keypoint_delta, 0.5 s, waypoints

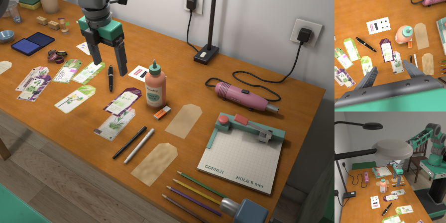R -174 531 707, 3 100 5, 84 0 -55, 87. Camera 1467, -1 72 70, 100 2 0

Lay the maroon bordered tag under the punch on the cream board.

R517604544508500512508500512
